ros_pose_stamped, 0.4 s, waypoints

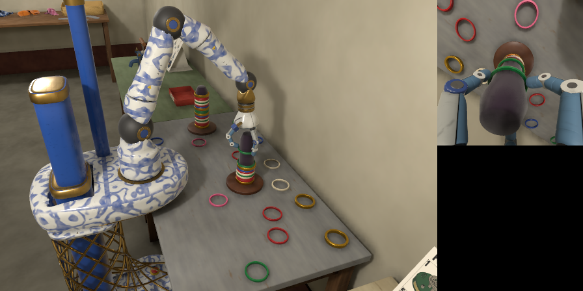R 456 -1 170, 3 -10 -99, -18 98 -11, 62, tips 0 -46 149, 30 20 134, -29 19 133. Base. Camera -9 -990 837, 29 80 -52, 95 -33 2
pose: {position: {x: 0.4558, y: -0.0008, z: 0.1698}, orientation: {x: -0.092, y: 0.994, z: -0.053, w: 0.009}}
gripper: {position: 0.0617}
thumb: {thumb_x: 0.0000, thumb_y: -0.0461, thumb_z: 0.1493}
index: {index_x: 0.0302, index_y: 0.0196, index_z: 0.1338}
middle: {middle_x: -0.0291, middle_y: 0.0186, middle_z: 0.1335}
base: {forward: 0.0000, left: 0.0000, turn_left: 0.000}

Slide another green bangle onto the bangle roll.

pose: {position: {x: 0.4558, y: -0.0008, z: 0.1656}, orientation: {x: -0.092, y: 0.994, z: -0.053, w: 0.010}}
gripper: {position: 0.0468}
thumb: {thumb_x: 0.0000, thumb_y: -0.0391, thumb_z: 0.1483}
index: {index_x: 0.0262, index_y: 0.0156, index_z: 0.1328}
middle: {middle_x: -0.0261, middle_y: 0.0166, middle_z: 0.1325}
